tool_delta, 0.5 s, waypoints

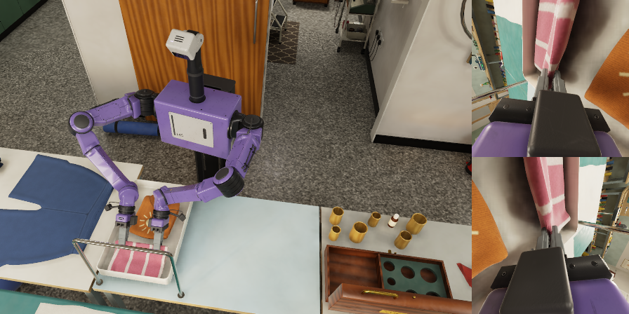R -455 1349 760, -11 69 -71, -10 -72 -69, 9. L -307 1349 738, -11 70 -71, 10 72 69, 12. Base. Camera 2215, 1 73 68, 100 -1 0

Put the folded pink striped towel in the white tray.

R502473497507500501498 L497527498493500501497 B500500500
